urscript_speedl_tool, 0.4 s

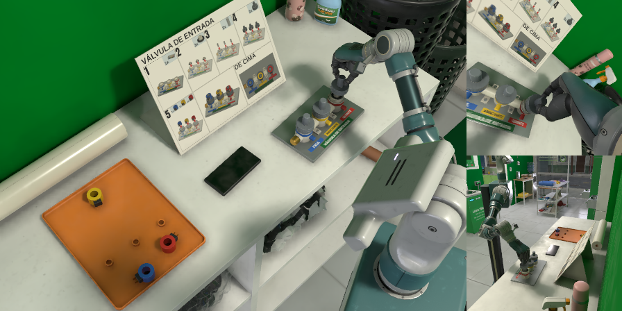R 307 1090 1050, -1 100 3, -69 -3 73, 6, tips 16 32 124, 15 61 125, 7 45 63, -10 43 56, -22 42 51. Base. Camera 2127, 0 81 58, 100 -1 0

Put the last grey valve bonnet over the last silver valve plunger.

speedl(in_tool([0.000, 0.001, 0.020, -0.01, 0.01, -0.01]), a=5)
rq_move(255)
set_thumb([0.000, 0.000, 0.000])
set_index([0.000, 0.000, 0.000])
set_middle([0.000, 0.000, 0.000])
set_ring([0.000, 0.000, 0.000])
set_little([0.000, 0.000, 0.000])
set_base([0.000, 0.000, 0.000])
